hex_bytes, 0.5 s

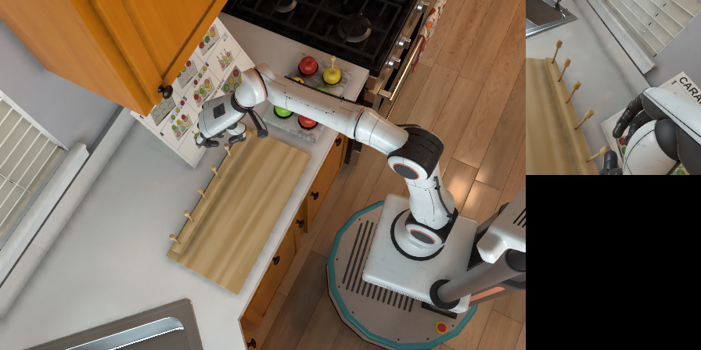R -222 1322 602, 0 100 0, -99 0 -16, 12, tips 24 43 155, 24 91 157, 9 62 105, -14 57 93, -30 56 84. Base. Camera 1460, -8 93 35, 100 8 0

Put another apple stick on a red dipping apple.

7F67F6818800800800E91800800800800800800800800800800800800800800800800800800
